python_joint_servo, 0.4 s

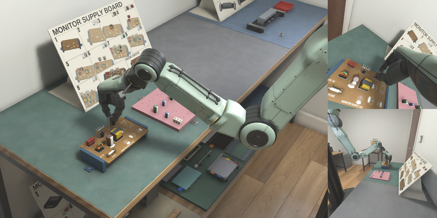R joints 8 17 104 -18 -87 25, 657 -129 91, 2 -2 -100, 79 -61 3, 0, tips 20 44 148, 22 70 150, 8 54 76, -13 52 67. Torso joints 634. Camera 479 887 876, 2 -81 -59, -100 -6 6
arm.servo_j([0.138, 0.300, 1.821, -0.318, -1.515, 0.430])
arm.gripper.move(0.000)
arm.move_thumb(0.020, 0.044, 0.148)
arm.move_index(0.022, 0.070, 0.150)
arm.move_middle(0.008, 0.054, 0.076)
arm.move_ring(-0.013, 0.052, 0.067)
torso.move(0.634)

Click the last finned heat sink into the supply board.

arm.servo_j([0.140, 0.293, 1.814, -0.314, -1.499, 0.434])
arm.gripper.move(0.001)
arm.move_thumb(0.021, 0.057, 0.145)
arm.move_index(0.023, 0.058, 0.146)
